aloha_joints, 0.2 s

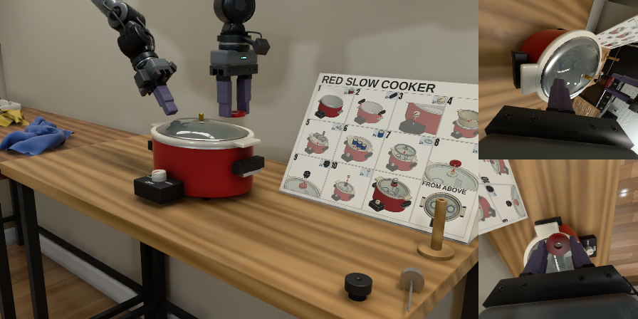R joints 80 60 -106 127 -73 -19 62, 326 -269 204, 0 0 -100, -100 -6 0, 44. L joints 76 33 -121 115 -18 -14 -24, 339 -25 175, 4 -64 -77, 4 -77 64, 0. Torso joints 697. Base. Camera -361 -991 369, 67 69 -26, 72 -70 0
[1.334, 0.574, -2.103, 1.999, -0.316, -0.240, -0.415, 0.00, 1.391, 1.039, -1.846, 2.214, -1.274, -0.327, 1.082, 0.47, 0.697, 0.000, 0.000, 0.000]

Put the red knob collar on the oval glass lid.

[1.336, 0.574, -2.102, 2.001, -0.319, -0.239, -0.412, 0.01, 1.545, 0.834, -1.948, 2.233, -1.263, -0.249, 1.309, 0.37, 0.696, 0.000, 0.000, 0.000]
